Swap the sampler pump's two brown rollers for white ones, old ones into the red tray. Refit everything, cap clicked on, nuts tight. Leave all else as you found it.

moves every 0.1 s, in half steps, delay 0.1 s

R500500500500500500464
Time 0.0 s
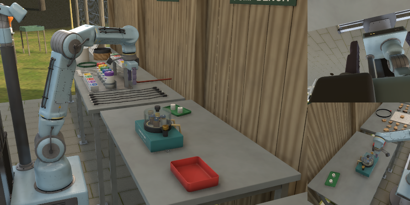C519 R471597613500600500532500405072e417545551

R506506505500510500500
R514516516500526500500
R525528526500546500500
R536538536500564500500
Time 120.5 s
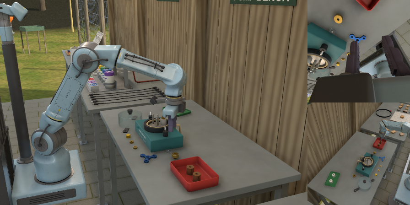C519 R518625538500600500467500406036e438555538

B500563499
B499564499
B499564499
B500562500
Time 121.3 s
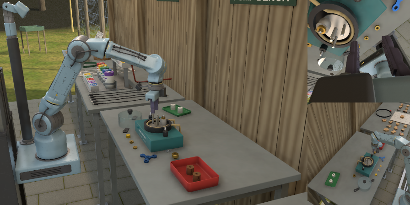C519 R501625587500600500467500406036e421555587

B499524500
B500514500
hold
hold
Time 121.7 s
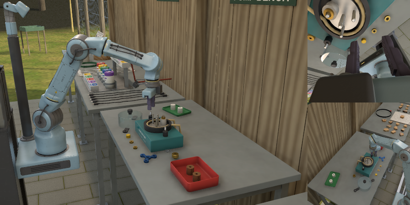C519 R497625596500600500467500406036e417555598

hold
hold
hold
R508506520499496497500
R516514544500490496500
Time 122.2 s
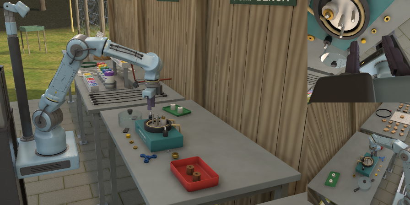C519 R497625595500600500467500406036e418555598

R526522569498484495500
R534526584497482492500
R537528595497480492500
R536528594499478493500
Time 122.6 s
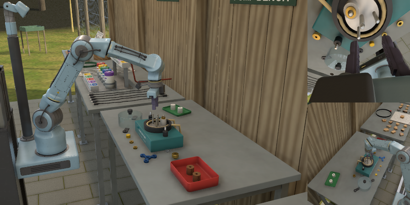C519 R503630609504600499477500403036e421557603

R536530594499478493500
R537528597500480491500
R537528597500480491500
R536528594500478491500
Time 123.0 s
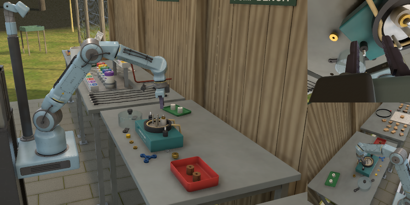C519 R511636630510600499492500400036e429562610

R536528594500478491500
R537528595500480491500
R538530598501480489500
R536528594503478490500
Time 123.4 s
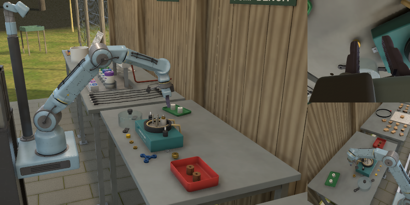C519 R519642651516599501509500400036e437569620

R535526596503478490500
R537528597502480492500
R537528597502480492500
R536528594502478492500
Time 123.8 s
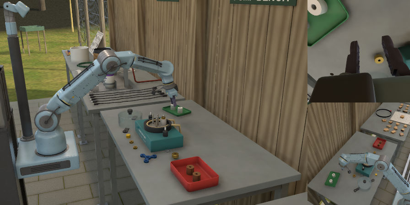C519 R527648672522597505524500403036e445580631

R535528596504478491500
R533526590504480491500
R527520572504486493500
R519514547502490496500
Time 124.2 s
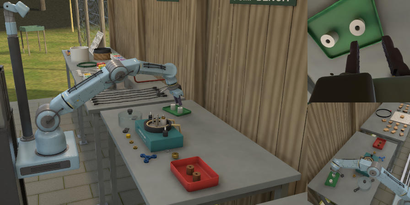C519 R534654692526596511539500408036e451595643

R511506523
R504502506501498498500
hold
R501498498
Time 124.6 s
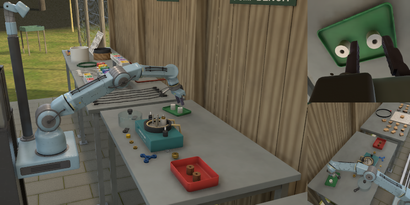C519 R537657699527595513544500410036e453602648

hold
hold
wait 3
R501500498
hold
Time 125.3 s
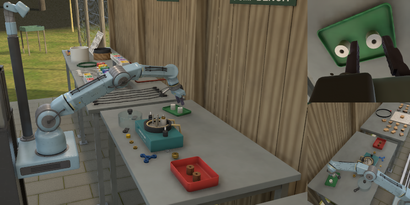C519 R537656698528595514544500410036e453601648

hold
hold
R497506492
R493514483
R495520484e503488477
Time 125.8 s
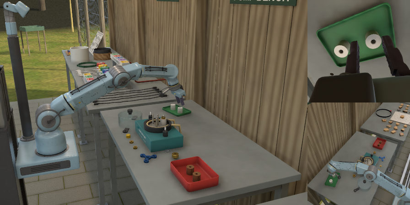C519 R536657698528595513544500410036e453601647

R496528494
R499532497
R498528499500500500495
R501516498
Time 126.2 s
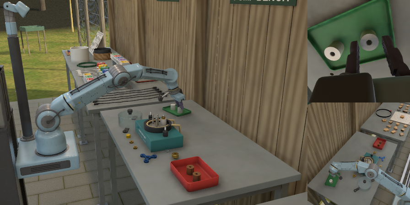C519 R536662695528595514544500410036e454600644

R502506496
hold
hold
R500500500500500500490
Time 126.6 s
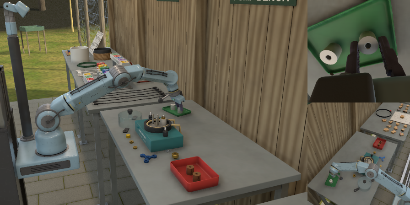C519 R536664695528595514544500410031e454600644

hold
hold
hold
hold
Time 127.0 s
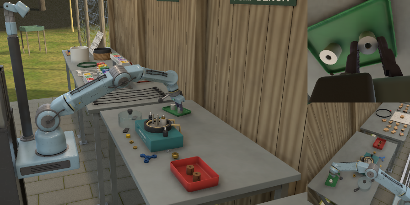C519 R536664695528595514544500410029e454600644

R500500500500500500490
hold
hold
R498478495
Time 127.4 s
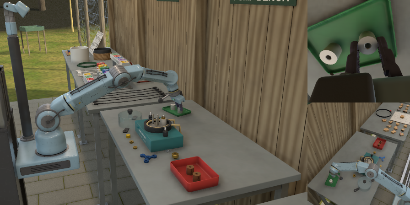C519 R536664695528595514544500410028e454600644

R495458484
R484442456
R476442432499498502500
R468444417500496500500
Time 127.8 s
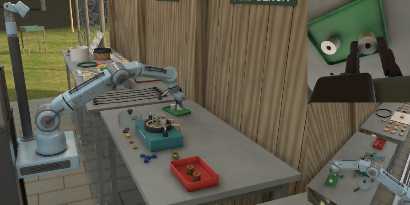C519 R534657690528595513544500410028e452593640

R464452411
R464456406499498502500
R464460406499496502500
R464466406
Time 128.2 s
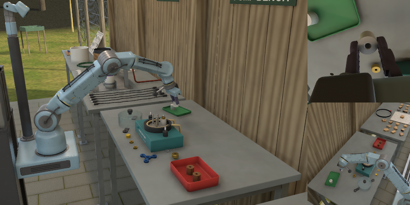C519 R527646671528595514546500411028e444577624

R463466401500496500500e456450427
R463468403e456458431
R464470402499496502500
R463472405
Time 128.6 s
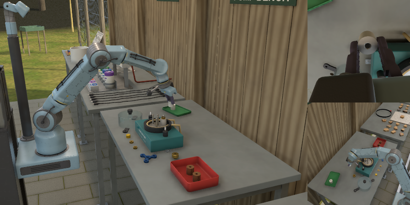C519 R519638650527595515548500412028e434566609

R463476403500496500500
R463478401500496500500
R463480401500496500500
R463482401
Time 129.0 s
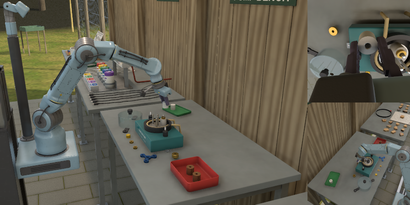C519 R511633629527595515550500414028e423558598

R463486401499496502500
R466496407
R471504419502498501500
R479514445500498500500
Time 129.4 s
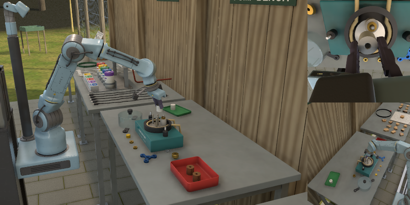C519 R503630608526595516553500415028e413554589

R488520470e493502479
R496514489
R500504496
hold
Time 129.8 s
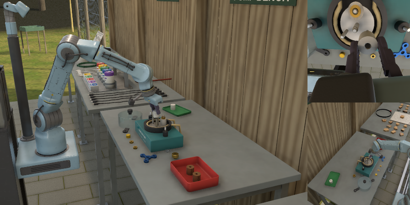C519 R500633599526595516553500415028e410554585

hold
R499502497
R499506497
R501516498
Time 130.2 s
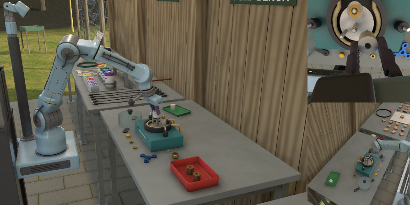C519 R500633599526595516553500415028e410554585

R501528498
R500534500
R500534500
R500534500
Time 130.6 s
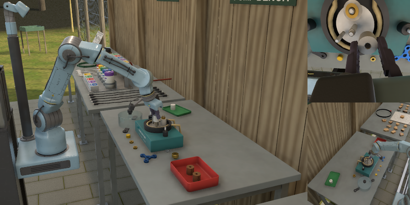C519 R500639599526595516553500415028e412556584

R500532500
R500528500
R500522500
R500512500
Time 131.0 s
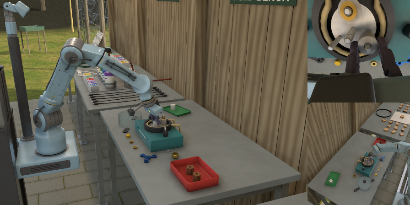C519 R500646599526595516553500415028e415557582

hold
hold
R500502500502500501510
R500502500502500501508
hold
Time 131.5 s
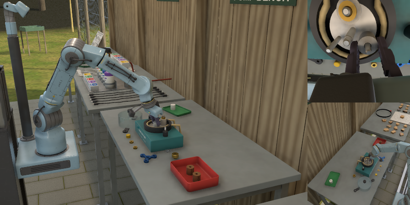C519 R500647599526595516553500415029e415558582

hold
R499498502
R498498504
R497486505
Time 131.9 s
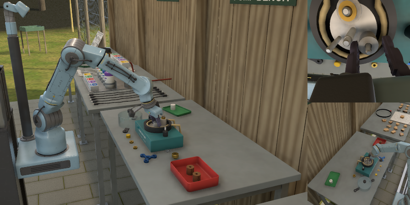C519 R500647599526595517553500415036e416558582

R498468504
R502444505
R504422513
R508418533
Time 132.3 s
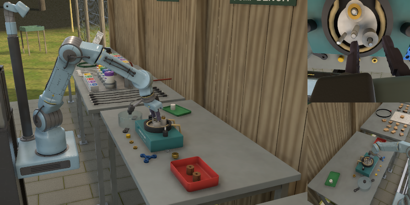C519 R500638601526595517553500415036e413556584

R512426557
R519446579
R521466596
R524486604499500502500
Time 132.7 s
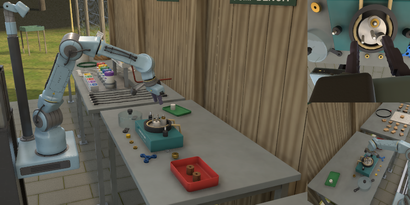C519 R503623614526595517553500415036e411553591

R525500606
R527512603
R526520605
R524526604
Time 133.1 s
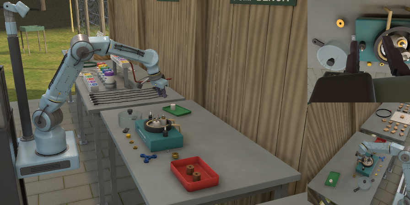C519 R508624637525596516553500415036e419556600

R524530604e550532547
R525532602498502499500e551536550
R525536598
R522536598500500500500
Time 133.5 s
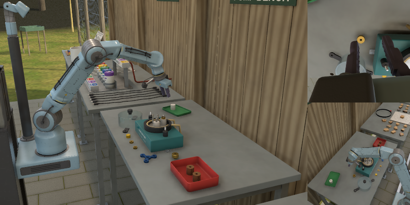C519 R514631660525596515552500415036e430563611

R523540601
R523542597
R523544597500500500500
R523546597
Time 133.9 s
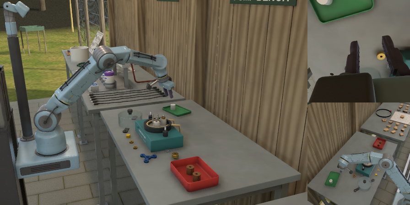C519 R519640681524596515553500415036e440572625

R523546597
R522546594500502500500
R522548594
R518542581500500500500
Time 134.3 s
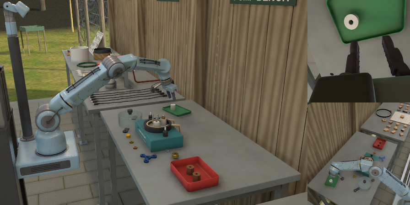C519 R524650702524596514552500414036e447587642

R513532558
R509518536500500500500
R504508515
hold
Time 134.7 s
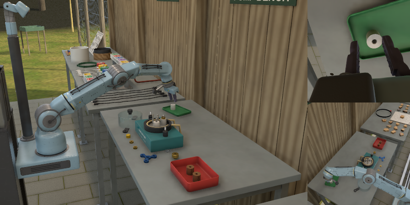C519 R526657713523596514552500415036e450602655

hold
hold
R497506487
R494512477
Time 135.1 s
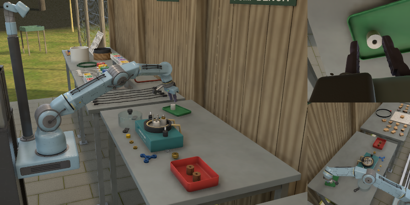C519 R526657713524596514552500415036e450602655

R495520479
R497528492
R501530498
R501526498500500500495
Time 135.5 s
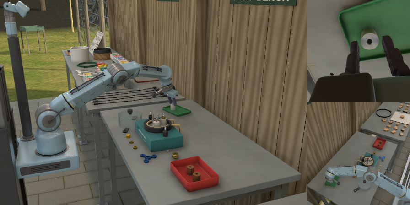C519 R525662710524596514552500415036e450599651

R502518496
R503508495
R502500496
hold
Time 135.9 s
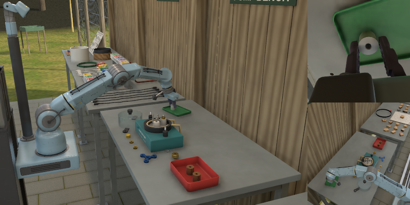C519 R526665709524596514552500415031e451600651

R499500502500500500490
R500500500
hold
hold
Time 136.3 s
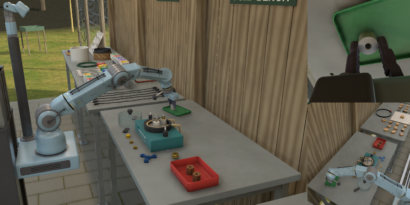C519 R526665709524596514552500415029e451600651

hold
R500500500500500500490
hold
hold
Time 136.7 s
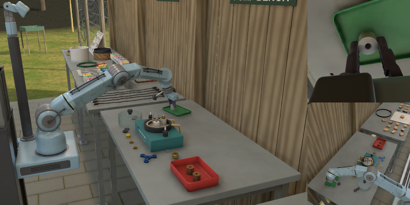C519 R526665709524596514552500415029e451600651

R498484495
R496466482500504500500
R487452455500508500500
R480452432500512500500e481428439
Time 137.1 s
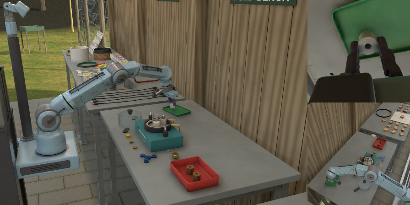C519 R525660706524596514550500414029e450597650

R477452412500516500500
R473458406499518502500
R471460402499518502500
R472462403500518500500
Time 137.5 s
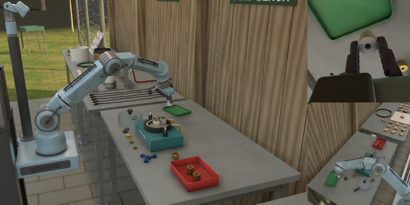C519 R520650687525596511540500408029e445581636

R472466403500518500500
R471468401499518502500
R472468399499518502500
R471470401500520500500
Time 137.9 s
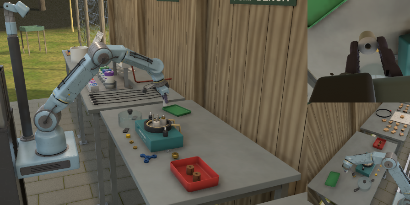C519 R514642666526596507527500404029e435567623

R471472402500520500500
R471472401500518500500
R473474402499518502500e455470455
R472476399499518502500
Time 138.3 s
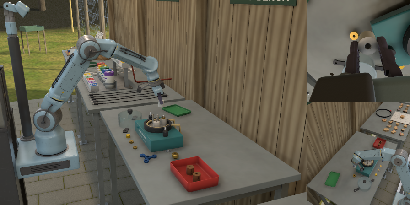C519 R507636644528596504513500401029e424558613

R471478398500518500500
R470480400500520500500
R473486406500518500500
R478494419500514500500
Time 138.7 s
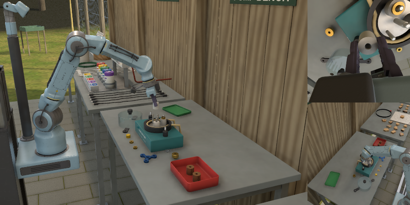C519 R501631622528596500498500400029e413552605

R483504445500510500500
R492512471499506502500
R499512488
R499504497
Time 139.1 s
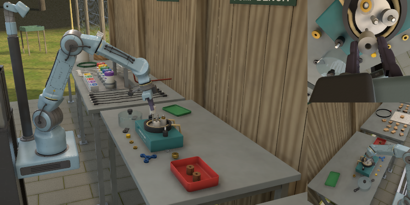C519 R498633612527596498491500400029e409550602

hold
hold
R502502501
R502506501
R502516501
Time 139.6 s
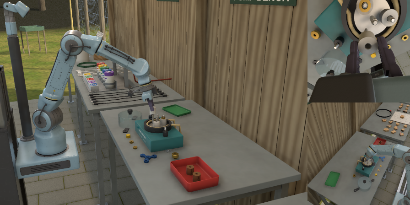C519 R498633612527596498492500400029e410550602

R500528500
R500534500
R500534500
R500534500
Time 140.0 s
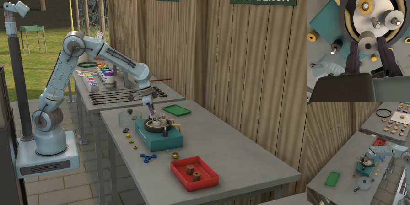C519 R498639612527596498492500400029e412552602

R500534500
R500530500
R500522500499500497500
R500512500
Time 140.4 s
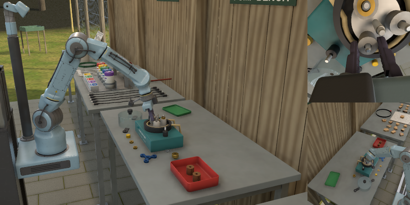C519 R498646612527596498492500400029e415553602

R500504500500500500500
hold
hold
R500500500500500500510
R500500500500500500507
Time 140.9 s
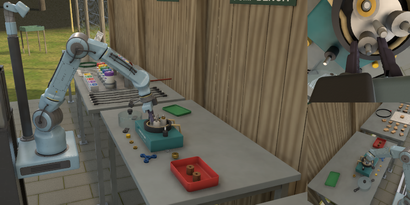C519 R498647612528596498492500400029e416553602

hold
hold
hold
R500498504
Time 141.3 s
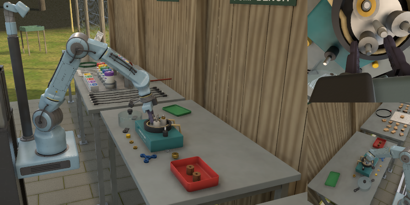C519 R498647612528596498491500400039e416553602

R500488504
R501472503
R496458498500500500491
R489450495501500503500
